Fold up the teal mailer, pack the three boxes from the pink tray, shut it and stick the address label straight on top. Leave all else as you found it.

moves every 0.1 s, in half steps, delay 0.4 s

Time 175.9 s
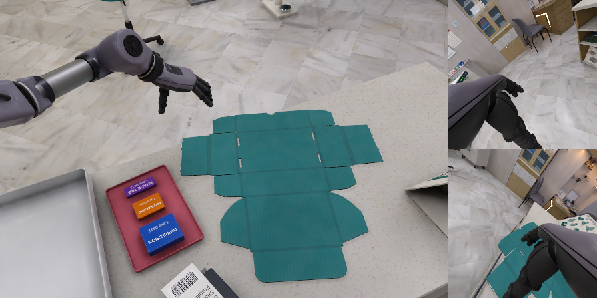C549 R465645415500600500592500539096t515488623i526605624m505606625r484606622l460602603e392582342 L433645603500600500408500462096t515512623i526395624m505394625r484394622l460398603e339622564

hold
R507500510500496500500 L507500493500508500500
R513498530498488501500 L518498481499520503500
R515498548498484501500 L527496475499528503500
R518496555500480500500 L530496473498532504500
R523496564498476501500 L538498463498540504500
R530496578497470502500 L549498451496550505500
R535494592498466501500 L552494451497554507500
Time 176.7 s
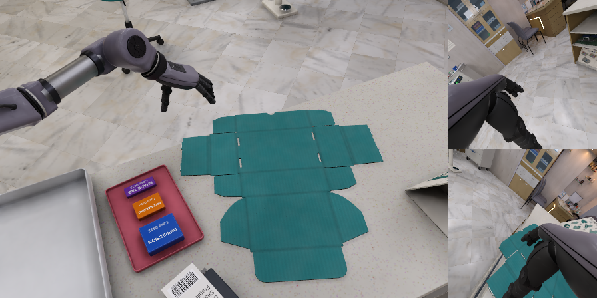C549 R467645420500600499589501545096t515488623i526605624m505606625r484606622l460602603e385603355 L436645600499600500404499474096t515512623i526395624m505394625r484394622l460398603e343623562

R534494590498466501500 L553492450499554506500
R530494585497466502500 L553496446496554505500
R532494587498466501500 L550496445496556505500
R534494590497466499500 L551494450497556507500
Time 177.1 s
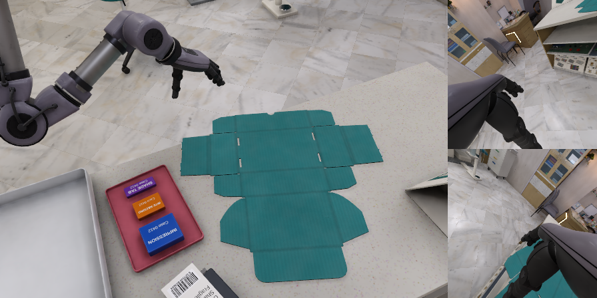C549 R473644436499600498578502563096t515488623i526605624m505606625r484606622l460602603e388626388 L445644591494600500400494508096t515512623i526395624m505394625r484394622l460398603e358623559

R532496587497468499500 L553496446497556507500
R519496554498480501500 L553496446499554506500
R506498520 L552496444497556507500
R501500497 L550496445497556507500
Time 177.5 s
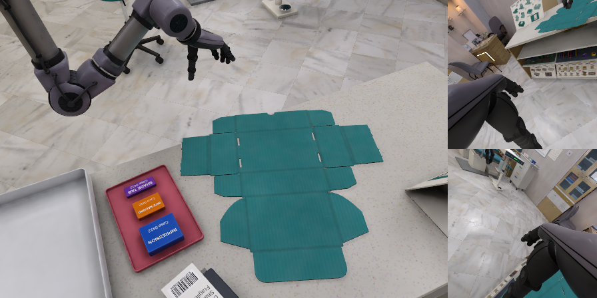C549 R479644453499600496562504578096t515488623i526605624m505606625r484606622l460602603e397631412 L455644580491600501410492543096t515512623i526395624m505394625r484394622l460398603e372621555

L549496448498554504500
L533496466499534503500
L513498487498514501500
hold
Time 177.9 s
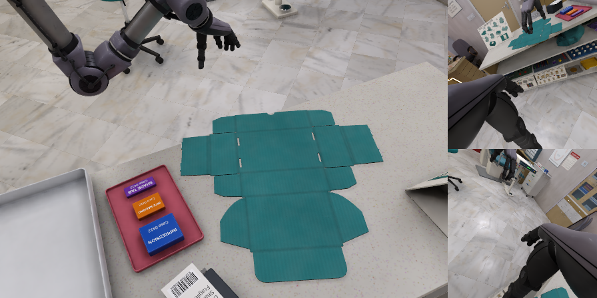C549 R482643462499600495552505585096t515488623i526605624m505606625r484606622l460602603e403630429 L466643569487599503436489576096t515512623i526395624m505394625r484394622l460398603e391614548

hold
hold
B501500495
B503500485
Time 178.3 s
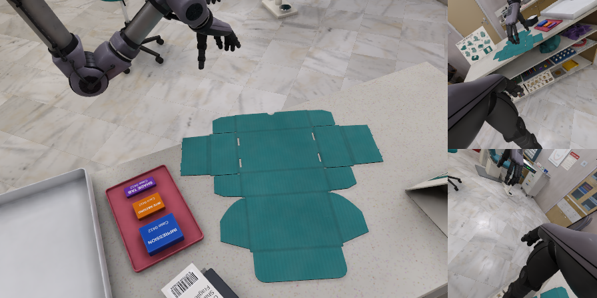C549 R482643462499600495552505585096t515488623i526605624m505606625r484606622l460602603e403630429 L471642563486599505454489588096t515512623i526395624m505394625r484394622l460398603e403607544

B506500473
B509501463
B511501453
B512500444
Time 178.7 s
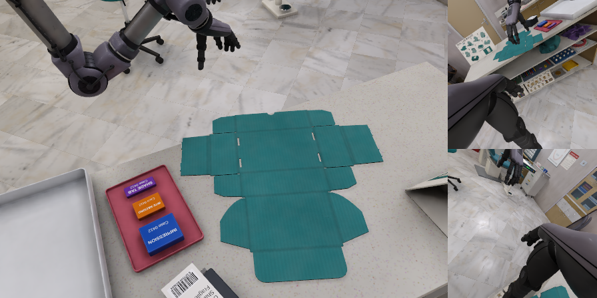C549 R483643461499600495553505585096t515488623i526605624m505606625r484606622l460602603e403630429 L472642562486599505455489588096t515512623i526395624m505394625r484394622l460398603e403607544

B514500436
B516500430
B517500425
B517500421
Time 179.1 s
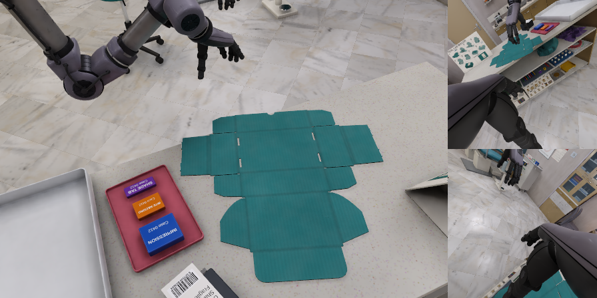C549 R485643448498600495563505578096t515488623i526605624m505606625r484606622l460602603e402630426 L487642550487599507465489593096t515512623i526395624m505394625r484394622l460398603e414607541

L499500498 B517501421
B517501421
B517500424
B516500428
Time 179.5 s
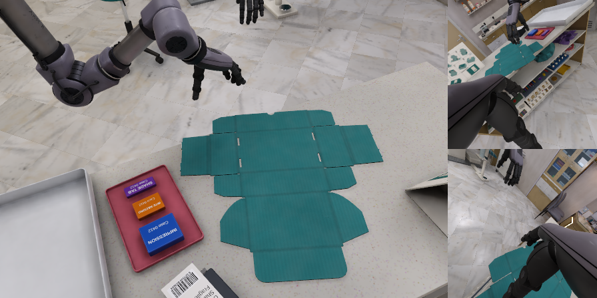C549 R484643423497600496578505562096t515488623i526605624m505606625r484606622l460602603e399630419 L508642522489599510486489598096t515512623i526395624m505394625r484394622l460398603e434607530

B515500431
R500500500 B513500441
B512500449
B509501459
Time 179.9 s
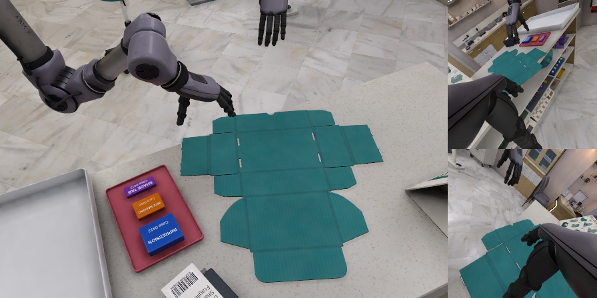C549 R476643395496600497592505540096t515488623i526605624m505606625r484606622l460602603e392630413 L524642484491599512512489599096t515512623i526395624m505394625r484394622l460398603e457607508

B507501468
B504500480
B502500491
hold
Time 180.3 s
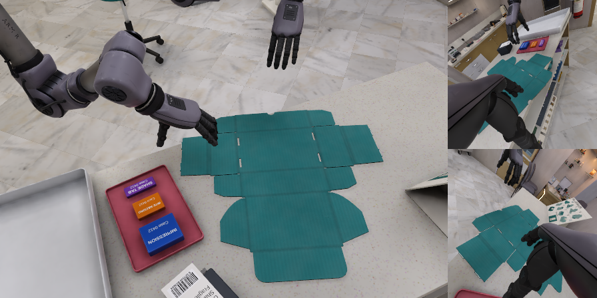C549 R468643380496600497596505526096t515488623i526605624m505606625r484606622l460602603e388630410 L529642462493599513526489596096t515512623i526395624m505394625r484394622l460398603e465607497

hold
hold
hold
hold
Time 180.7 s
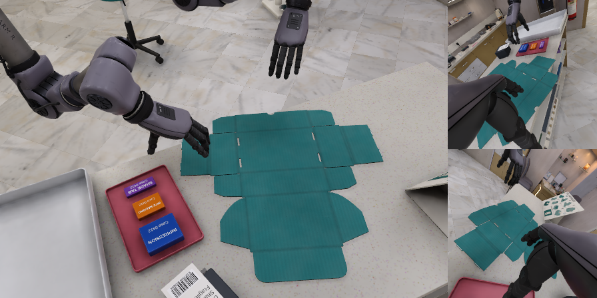C549 R465643375496600497598505521096t515488623i526605624m505606625r484606622l460602603e386630410 L530642454494599514531489594096t515512623i526395624m505394625r484394622l460398603e469607490

R500510500e500510500 L500508500e500508500
R500526500e500526500 L500526500e500526500
R498540501e500540500 L500542500e500540500
R498548501e498544501 L498548501e500544500
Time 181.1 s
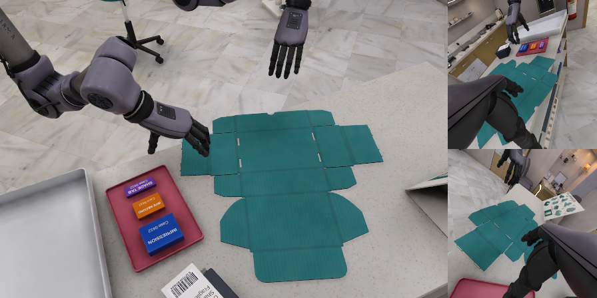C549 R465643376496600497598505522096t515488623i526605624m505606625r484606622l460602603e386630410 L530642454494599513531489594096t515512623i526395624m505394625r484394622l460398603e469607491

R500550500e497544502 L500548500e498544501
R502544499e500542500 L500544500e500542500
R500526500e505536497 L500528500e502536499
R500510500
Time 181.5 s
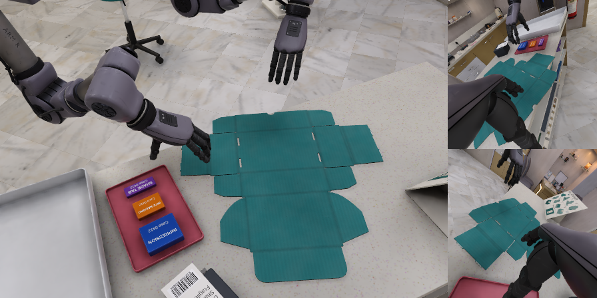C549 R465651376495600497598505522096t515488623i526605624m505606625r484606622l460602603e386637410 L530650454494599513531489594096t515512623i526395624m505394625r484394622l460398603e469614491

hold
hold
R500502500 L500502500
hold
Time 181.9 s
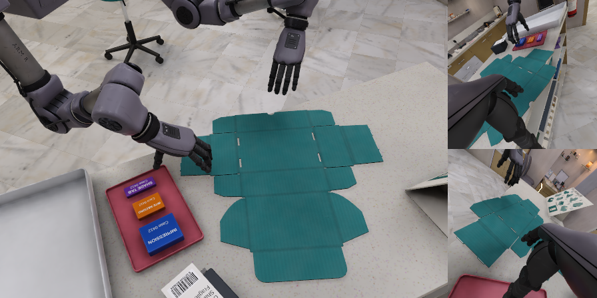C549 R465657376496600497598505522096t515488623i526605624m505606625r484606622l460602603e386644410 L530657454494599513531489594096t515512623i526395624m505394625r484394622l460398603e469621491

Lt501500500i500499500
Lt524485503i501491496m500495499r500499500
Lt552455494i502480490m500483497r499490497l499497498
Lt557427475i504465476m500470490r498479491l499494496
Lt527413457i504469475m500464481r497475486l497487489
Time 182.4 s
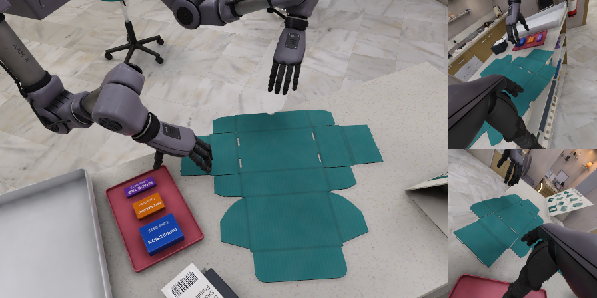C549 R465657376496600497598505522096t515488623i526605624m505606625r484606622l460602603e386644410 L530657454494599513531489594096t515512623i526395624m505394625r484394622l460398603e469621490

Lt492428459i502484484m500473482r497475482l496481482
Li501495494l497486486
Lt487486492i500500499m500497497r500496496l499495495
Lt492498502i499505506m500515511r501505504l499498498
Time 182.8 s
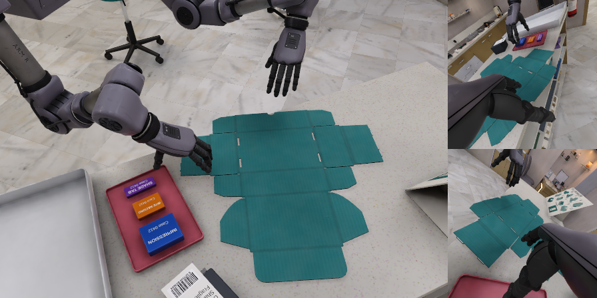C549 R465657376496600497598505522096t515488623i526605624m505606625r484606622l460602603e386644410 L530656454494599513531489594073t576455609i529367608m505369619r482378616l460395601e469621490

Lt492507510i499512512m500566521r503533518l503512509
Lt486514515i497524519m500603488r508583507l511552513
Lt478518514m500586450r508595464l516579486
Lt481514508i498518510m500540442r504561440l513564457
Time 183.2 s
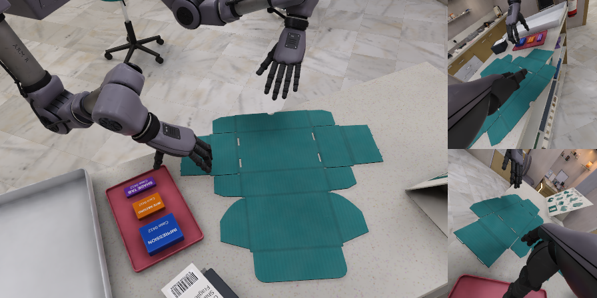C549 R465657376496600497598505522096t515488623i526605624m505606625r484606622l460602603e386644410 L530657454494599513531489594031t562400577i530358598m505350605r480360603l457382591e469621490

Lt487508503i499511505r501517452l505527453
Lt496504502
Lt498502501i500502501m500500497r500500495
Rt501501500i500501500 Lr500500498l500499498
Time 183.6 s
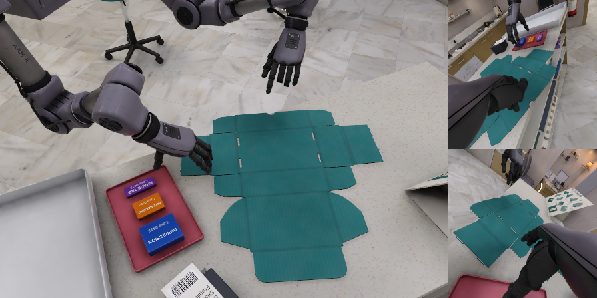C549 R465657376496600497598505522096t515488623i526605624m505606625r484606622l460602603e386644410 L530657454494599513531489594000t546413591i528379616m505453597r488446608l469438602e469621490

Rt524515503i501509496m500505499r500501500
Rt552545494i502520490m500517497r499510497l499503498 Lt499500499
Rt557573475i504535476m500530490r498521491l499506496
Rt527587457i504531475m500536481r497525486l497513489
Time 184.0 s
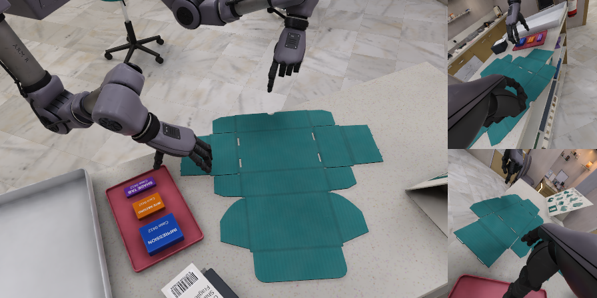C549 R465657376496600497598505522096t515488623i526606624m505606625r484606622l460602603e386644410 L530657454494599513531489594000t534422595i526390621m505460564r489463560l473465555e469621490

Rt492572459i502516484m500527482r497525482l496519482
Rl497514486
Rt486515492m500503497r500505496l499505495
Rt492502502i499496505m500485511r501495505l499502498
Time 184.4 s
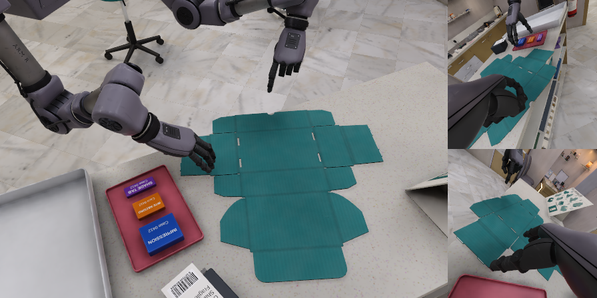C549 R465657376496600497598505522081t568530617i528626614m505625622r483617618l460604602e386644410 L530657454494599513531489594000t533422594i526390621m505460564r489463559l473464555e469621490

Rt492493510i498487513m500439522r503467518l503488509
Rt486486515i497474520m500399492r508416507l511448513
Rt478481514i498479515m500412449r508405463l516421486
Rt482486508i499487508m500455444r504439439l513436457
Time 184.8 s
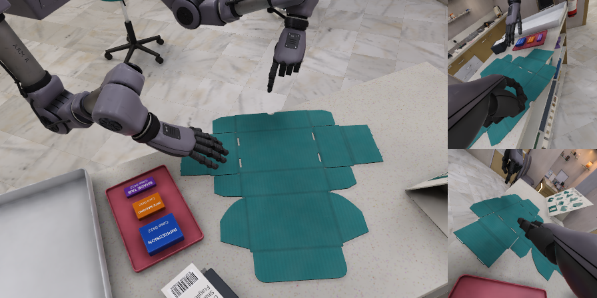C549 R465657376496600497598505522032t562600576i530642598m505651604r480641601l457618590e386644410 L530657454494599513531489594000t532422594i526390621m505460564r489463559l473464555e469621490

Rt487491503i499491504l505473453
hold
Rt497498500m500501494r500500495
R499510498t499500499r500500498l500501498 L501510502
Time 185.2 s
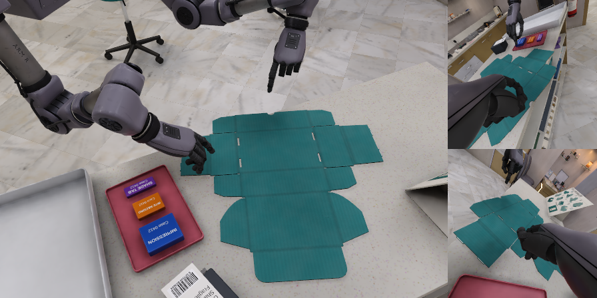C549 R465657376495600497598505522000t546587591i527619617m505548599r488554608l469562602e386644410 L530657454494599513531489594000t532422594i526390621m505460564r489463559l473464555e469621490

R497538495t500499500 L503538505
R494566492 L503566508
R493580490t500500501 L502578511
R496574491 L502572511
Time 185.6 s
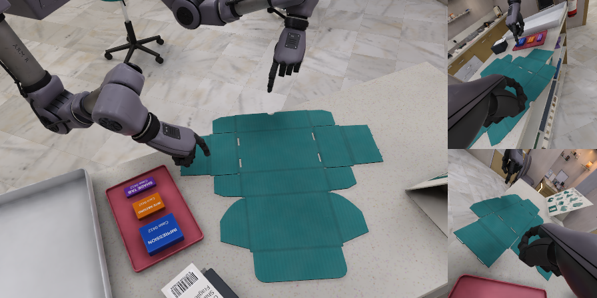C549 R465657376496600497598505522000t533578594i526610621m505540565r489537560l473535555e386645410 L530657454494599513531489594000t532422594i526390621m505460564r489463559l473464555e469621491

R498556494 L503550505
R499542498 L502532499
R500534500 L501522497
R500528500 L499518498
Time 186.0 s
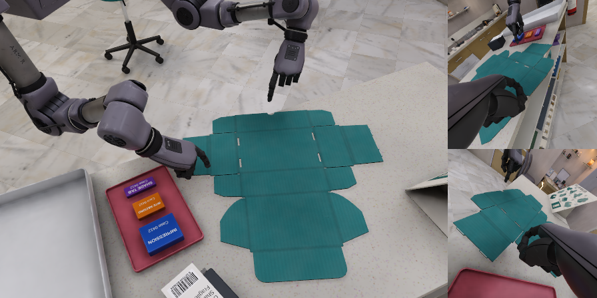C549 R464671374495600497597505522000t533578594i526610621m505541564r489537559l473536555e379646409 L531670456493599514531489594000t532422594i526390621m505460564r489463559l473464555e468622492

R500516500 L500510500
hold
hold
hold
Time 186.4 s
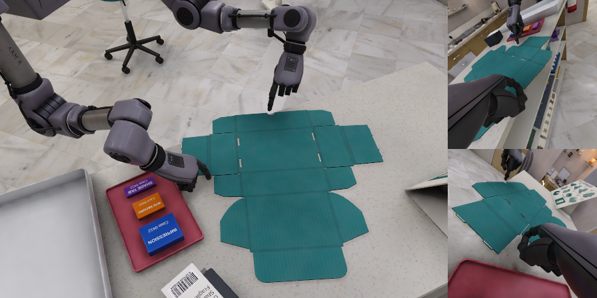C549 R464679373495600497597505522000t533578595i526610621m505541564r489537559l473536555e378646409 L531677456494599514531489594000t532422594i526390621m505460564r489463559l473464555e468622492

L500500500
Ri500499501
R503506505 L499502496
R507506510 L499506491
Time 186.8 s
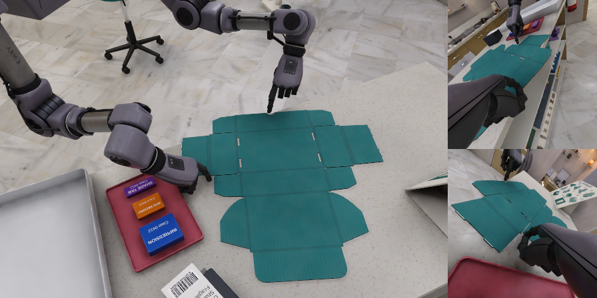C549 R464680373497600498598503522000t533578595i526610621m505541564r489537559l473536555e377646409 L531678456494599513531489594000t532422594i526390621m505460564r489463559l473464555e468622492

R508506512 L499508491
R508506512 L498512494
R510506493i500501499 L492514491
R518506469501498504500i500502499 L484514484502498499500
R524508453 L475514481502498499500
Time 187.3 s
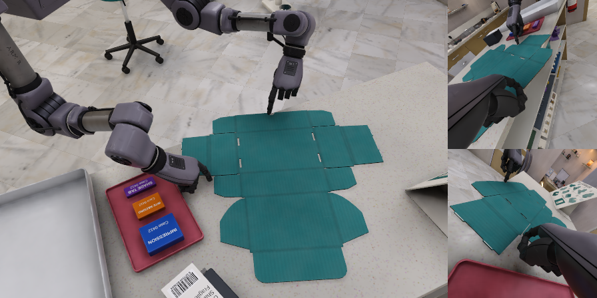C549 R466680374497600498598503521000t533578595i526609622m505541564r489537559l473536555e378646411 L531679454494599513531490594000t532422594i526390621m505460564r489463559l473464555e468622491

R523506451501500504500i500503499 L469514482
R519506461 L465514487502500499500
R521506467501502504500 L467514491i500497499
R523506470501502504500 L467514491
